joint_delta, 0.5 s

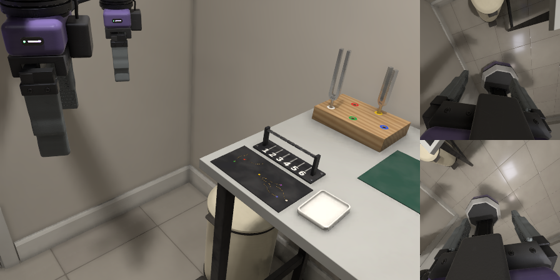R joints 151 44 63 110 -7 -117 96, 391 -163 966, 0 0 -100, 0 -100 0, 94. L joints 152 40 41 107 -20 -96 72, 458 209 882, 0 0 -100, 0 -100 0, 94. Torso joints 519. Base. Camera 473 -559 1186, 20 82 -54, 98 -21 5

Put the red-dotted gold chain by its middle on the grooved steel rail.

R500500500500500500500500 L499500500499500500500500 B567500500
